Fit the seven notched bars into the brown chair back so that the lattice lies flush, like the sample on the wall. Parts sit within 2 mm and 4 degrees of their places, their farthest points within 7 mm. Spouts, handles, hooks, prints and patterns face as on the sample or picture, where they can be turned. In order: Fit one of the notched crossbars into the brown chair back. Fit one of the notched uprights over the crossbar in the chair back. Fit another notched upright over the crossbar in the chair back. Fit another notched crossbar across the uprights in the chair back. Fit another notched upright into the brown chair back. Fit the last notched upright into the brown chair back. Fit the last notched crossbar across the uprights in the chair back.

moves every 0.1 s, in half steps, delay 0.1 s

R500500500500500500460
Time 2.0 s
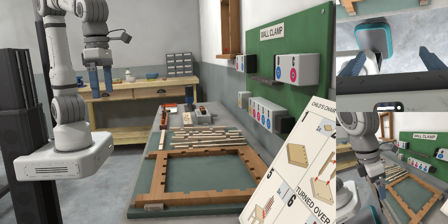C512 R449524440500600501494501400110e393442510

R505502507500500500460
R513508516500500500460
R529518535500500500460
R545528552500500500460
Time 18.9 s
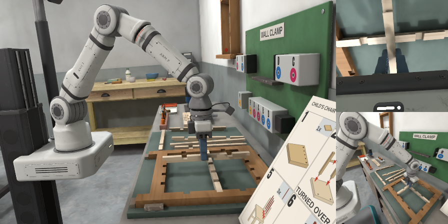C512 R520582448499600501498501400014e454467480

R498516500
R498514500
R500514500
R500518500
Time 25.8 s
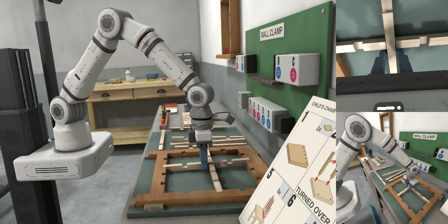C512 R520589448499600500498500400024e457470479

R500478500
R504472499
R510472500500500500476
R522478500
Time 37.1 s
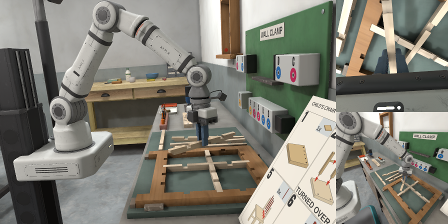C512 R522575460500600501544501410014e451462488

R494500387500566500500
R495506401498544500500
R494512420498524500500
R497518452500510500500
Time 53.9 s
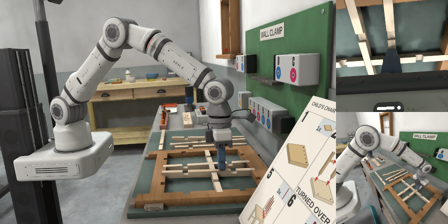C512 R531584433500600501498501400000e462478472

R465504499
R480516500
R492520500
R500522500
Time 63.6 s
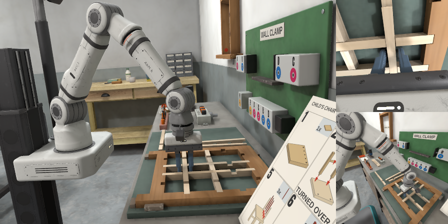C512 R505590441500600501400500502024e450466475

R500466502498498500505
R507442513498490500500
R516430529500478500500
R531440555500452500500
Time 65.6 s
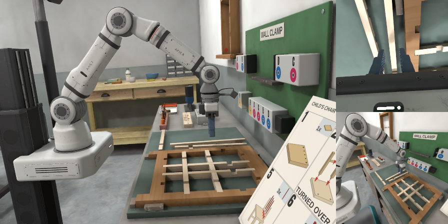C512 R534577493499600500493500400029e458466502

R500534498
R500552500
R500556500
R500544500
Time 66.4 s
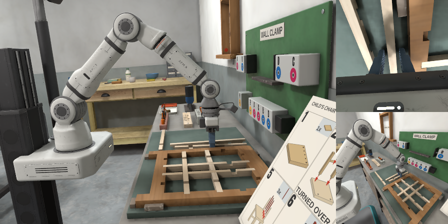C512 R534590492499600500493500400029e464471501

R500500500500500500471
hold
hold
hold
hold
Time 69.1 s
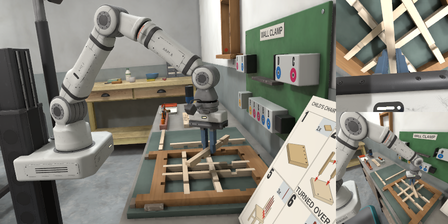C512 R524575444500600500423500564014e454467480

R487498435500588500500
R487500433500586500500
R486502431500580500500
R486506431498560500500
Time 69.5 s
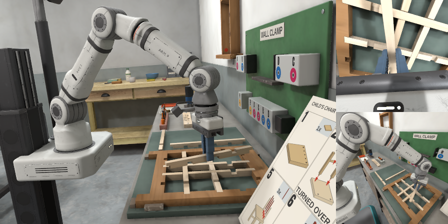C512 R522575430500600501476499597014e454470473

R488512437498536498500
R491518457500516498500
R496520480500504500500
R499516496
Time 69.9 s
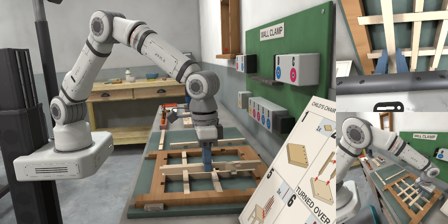C512 R519578419500600501500499600014e454473466

R500510500
hold
hold
hold
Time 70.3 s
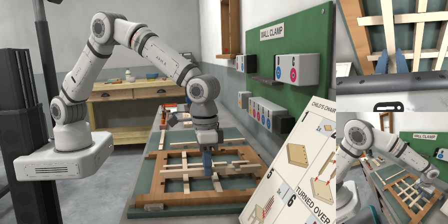C512 R519580418500600500499500600014e455475465

R500506500500502500500
R500514500500506500500
R500518500
R498518500
R498518500
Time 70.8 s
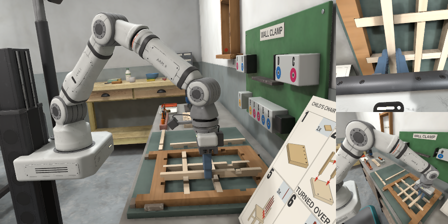C512 R519583418500600500502500600014e456476465

R500516500
R500514500
R500512500
R500518500
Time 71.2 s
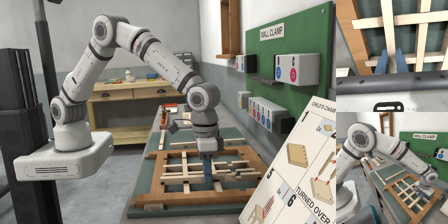C512 R519586418500600500502500600014e456477464

R500520500
hold
R500518500
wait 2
R502510500504500497500
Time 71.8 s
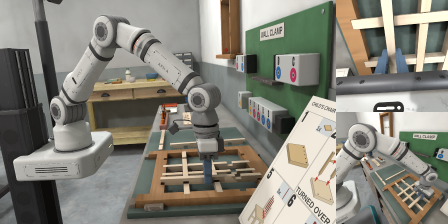C512 R519586418499600500502500600014e457477464

R502504500
R502502500499500496500
R502504500495500495500
R502506500499500496500
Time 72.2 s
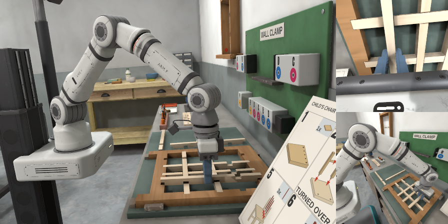C512 R519586418499600500502500600014e457477464

R502508500504500497500
R502510500501500496500
R502512500497500496500
R500514500
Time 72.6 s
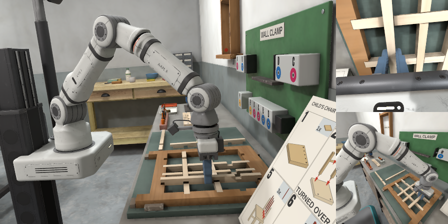C512 R519586418500600500502500600014e457477464

R500516500
R500518500502500498500
hold
hold
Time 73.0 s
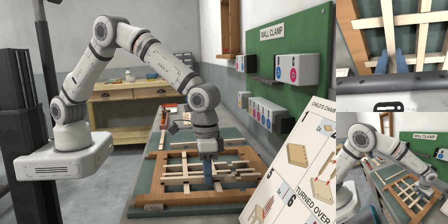C512 R519586418500600500502500600014e457477464

R502520500503500495500
R502524500505500495500
R502526500501500494500
R502528502495500493500
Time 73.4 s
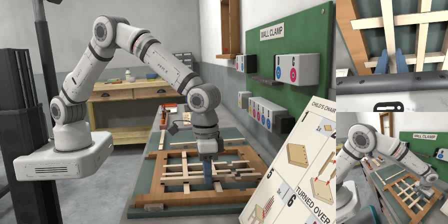C512 R519586418500600502502498600014e457478464

R502528500499500494500
R502530500507500495500
R500532500503500495500
R500532500495500495500
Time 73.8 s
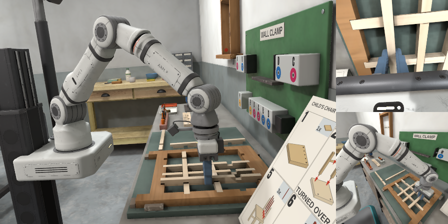C512 R519587418499600502502498600014e457478464

R500532500497500495500
R500532500505500495500
hold
R500528500501500496500
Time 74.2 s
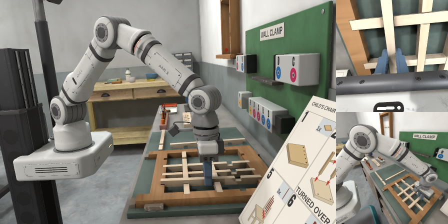C512 R519587418499600501502499600014e458478464

hold
hold
R502528500503500493500
R502528500504500491500
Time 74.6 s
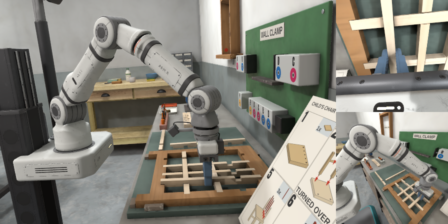C512 R519588418499600501502499600014e457478464

R502530500500500490500
R502530500494500489500
R502532500498500492500
R502534500507500493500
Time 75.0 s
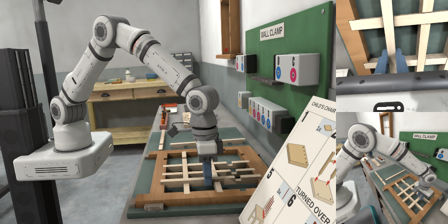C512 R519588418502600499502501600014e457477464

R502536500503500493500
R502538500495500495500
R500540500499500496500
R500540500507500496500
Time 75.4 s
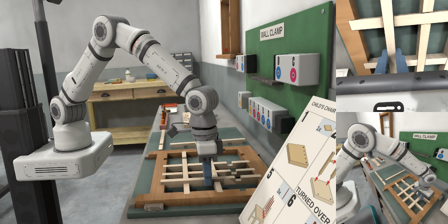C512 R519588418502600499502501600014e457477464

R500530500504500497500
R500526500496500503500
R500520500497500505500
R498516500501500506500
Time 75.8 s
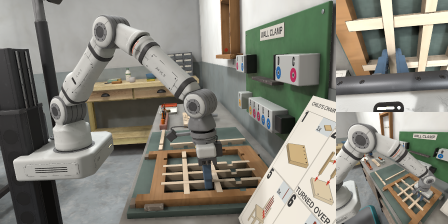C512 R519590418504600499502501600014e457478463

R498514500
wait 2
R500508500501500504500
R500504500500500502510
hold
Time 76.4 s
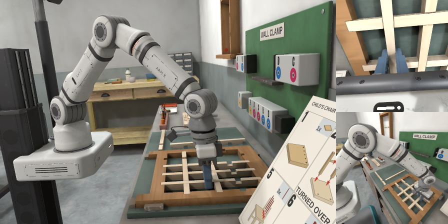C512 R519590418504600500502500600014e457478464

hold
hold
R500498500500500500500
R500484500
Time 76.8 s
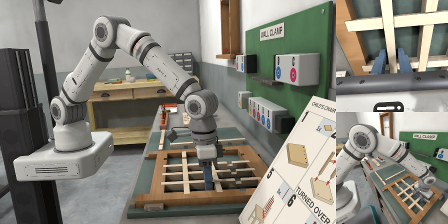C512 R520590418503600500502500600024e457478463

R498470502500500500509
R496446511500498500500
R489430529500492500500
R480438563500480500500
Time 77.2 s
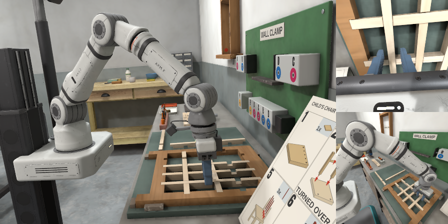C512 R519584419503600500502500600033e455475465

R470458596500466502500
R463482613500456502500
R462496618500450502500
R461502620500446502500
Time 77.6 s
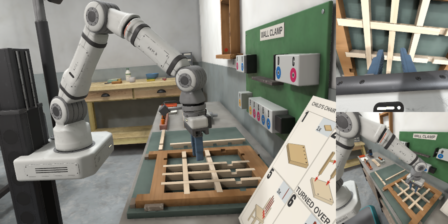C512 R514574437503600501479500598033e447463477

R462502620500446502500
R462502618500446502500
R462502618500446502500
R462504620500446502500
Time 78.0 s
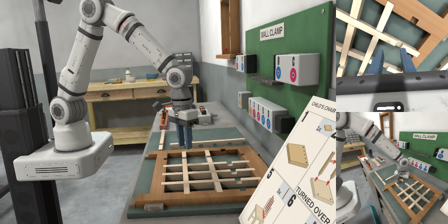C512 R506575462502600501443500582033e440455489

R462502620500446500500
R462502618500448502500
R460502618500448502500
R462504620502446502500
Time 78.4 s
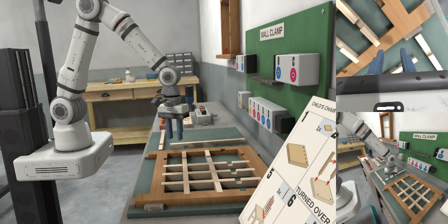C512 R498575488500600500416500554033e434451500

R462504618502448502500
R465502613500452500500
R468502606500458500500
R471500591502470502500
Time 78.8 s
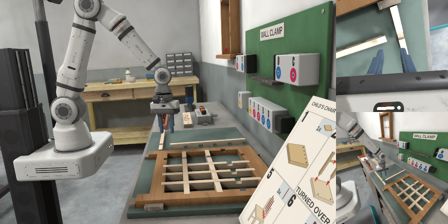C512 R490576512500600500402500519033e428448510

R478502574502482502500
R486502552500492500500
R490502533500496500500
R495500515
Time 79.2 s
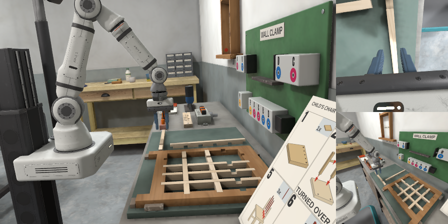C512 R485576528500600499400500503033e426448515

hold
hold
hold
R500516500
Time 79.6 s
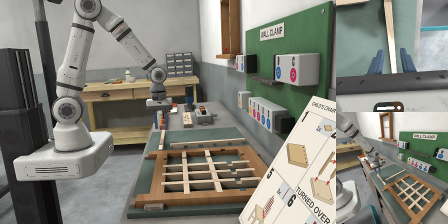C512 R484576530499600500400499502033e425448516

R500536500
R500550500
R500554500
R500544500
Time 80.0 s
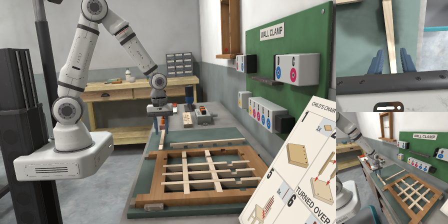C512 R484584530499600500400499502033e431450517

R500530500
R500514500
hold
R500500500
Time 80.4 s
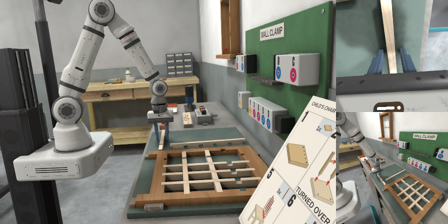C512 R484590530499600500400499502033e437452519

R500500500500500500467
hold
hold
hold
hold
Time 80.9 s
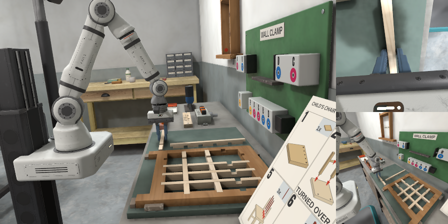C512 R484590530499600500400499502015e437452519

hold
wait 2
R500486500
R500468498
R506444487500498500500
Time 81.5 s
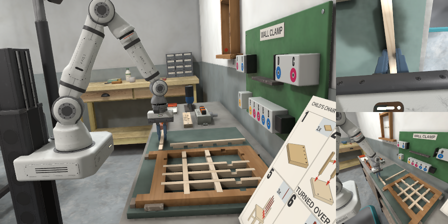C512 R484589530499600500400499502014e436452518

R515430471500490500500
R531442439500466500500
R543466410500440500500
R554486393500422500500
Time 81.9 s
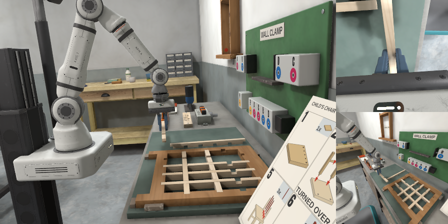C512 R487577523500600500400500491014e428448514

R556496389498416500500
R553500388498414498500
R555502387498412498500
R555502387498412498500
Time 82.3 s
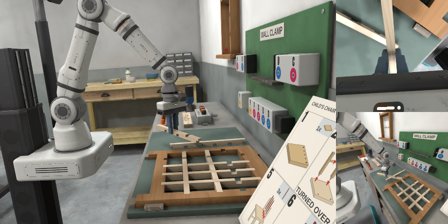C512 R499575501500600501423500437014e433450505

R556502389498414500500
R551502396498422500500
R546502405500434498500
R539508421500456498500
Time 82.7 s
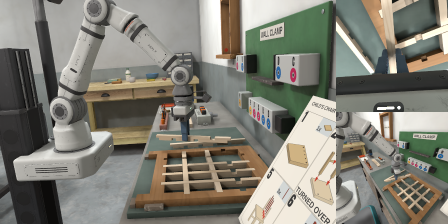C512 R510575477499600501473501404014e442455496

R532514435498476500500
R519520460498490500500
R509520482
R502514498
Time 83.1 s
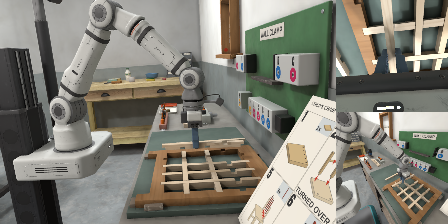C512 R516578464499600501495501400014e449461489

R500510502
hold
R500500500
hold
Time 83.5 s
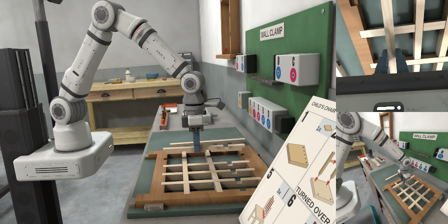C512 R517580463500600501495501400014e450462488

hold
R500506500500496500500
R500512500500494500500
R500516500
R498516500
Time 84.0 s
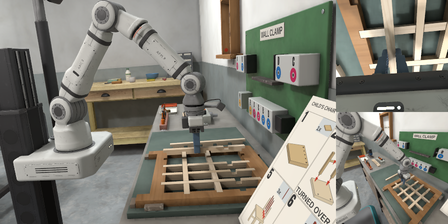C512 R517581463500600501497501400014e451462488

R498516500
R500516500
R500516500
R500518500
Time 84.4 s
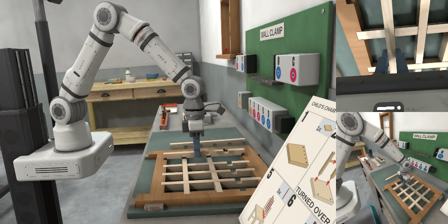C512 R516585463500600501498501400014e453464487

R500522500
R500528500504500499500
R498532500500500500500
R500536500496500503500
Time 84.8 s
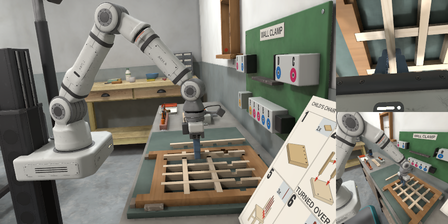C512 R517586463501600501498501400014e453464487

R500540500498500502500
R500540500504500501500
R500536500502500500500
R500534500497500496500
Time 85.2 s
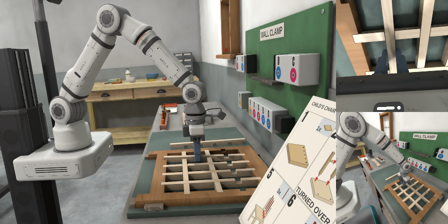C512 R517588463499600501498501400014e455466486

R500528500498500498500
R498518500
hold
hold
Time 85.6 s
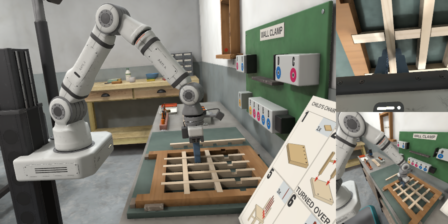C512 R517589463503600500498500400014e454465486

R500510500500500502500
R500504500500500500510
hold
hold
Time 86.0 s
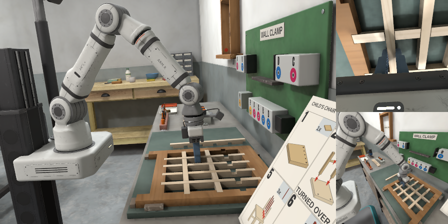C512 R517589463503600500498500400014e454465487

hold
R500496500
R500484500
R501466504500500500509
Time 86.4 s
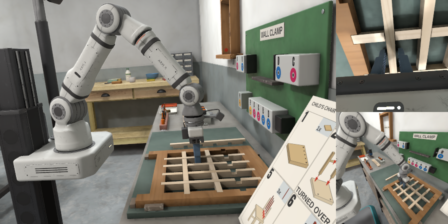C512 R517590463503600500498500400024e454465486

R506442519
R514428540
R525444575500498502500
R535470605501496504500
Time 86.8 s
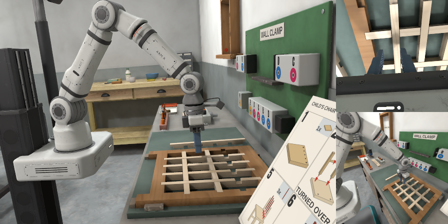C512 R518579467503600500498500400033e449461490

R542492620
R540504619500498502500
R535506603502498502500
R529506584502498502500
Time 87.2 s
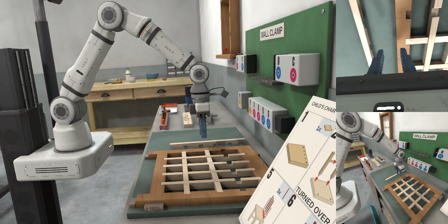C512 R526575490501600499500499400033e452461501

R519504557
R511504535
R505502515
hold
